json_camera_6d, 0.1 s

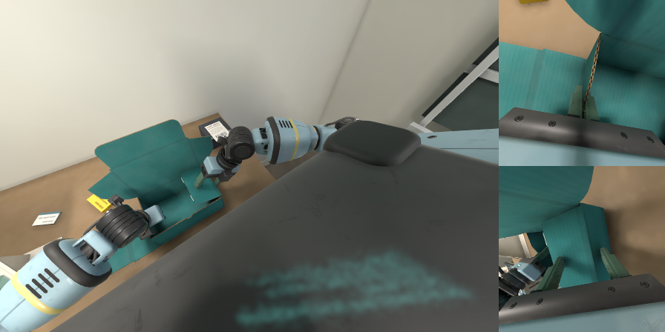R -143 59 575, -58 59 57, 68 -3 73, 68. L -331 186 565, -24 25 94, 82 -46 34, 2. Base. Camera 586, 0 -60 -80
{"right": {"position": [-0.143, 0.059, 0.575], "rotation": [-0.448, -0.810, 0.378, 0.679, -0.033, 0.733], "gripper": 0.068}, "left": {"position": [-0.331, 0.186, 0.565], "rotation": [-0.512, -0.854, 0.099, 0.825, -0.455, 0.335], "gripper": 0.002}, "base": [0.000, 0.000, 0.000]}

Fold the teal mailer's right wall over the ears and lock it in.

{"right": {"position": [-0.142, 0.062, 0.581], "rotation": [-0.452, -0.819, 0.353, 0.716, -0.098, 0.691], "gripper": 0.041}, "left": {"position": [-0.330, 0.190, 0.569], "rotation": [-0.506, -0.858, 0.089, 0.829, -0.455, 0.326], "gripper": 0.000}, "base": [0.000, 0.000, 0.000]}
